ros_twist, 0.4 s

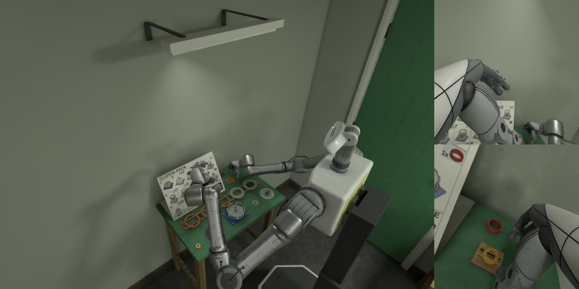R 730 -107 65, 5 11 -99, 97 -26 2, 33, tips 14 17 124, 16 84 125, 6 47 80, -11 43 72. L 534 299 499, 6 -85 -53, -95 11 -28, 77, tips 11 -5 134, 26 -99 135, 6 -98 135, -11 -44 71. Camera -149 935 1377, 56 -56 -61, -71 -70 -1

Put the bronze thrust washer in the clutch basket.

right_twist: {linear: {x: 0.025, y: 0.012, z: -0.029}, angular: {x: 0.00, y: 0.00, z: 0.00}}
right_gripper: {position: 0.028}
right_thumb: {thumb_x: -0.002, thumb_y: 0.003, thumb_z: 0.000}
right_index: {index_x: 0.000, index_y: -0.005, index_z: -0.003}
right_middle: {middle_x: 0.000, middle_y: 0.000, middle_z: 0.000}
right_ring: {ring_x: 0.000, ring_y: 0.000, ring_z: 0.000}
left_twist: {linear: {x: -0.007, y: 0.000, z: -0.232}, angular: {x: 0.64, y: -0.15, z: -0.33}}
left_gripper: {position: 0.078}
left_thumb: {thumb_x: 0.001, thumb_y: 0.001, thumb_z: 0.000}
left_index: {index_x: 0.000, index_y: 0.009, index_z: 0.002}
left_middle: {middle_x: 0.001, middle_y: -0.001, middle_z: 0.000}
left_ring: {ring_x: 0.000, ring_y: 0.003, ring_z: 0.000}
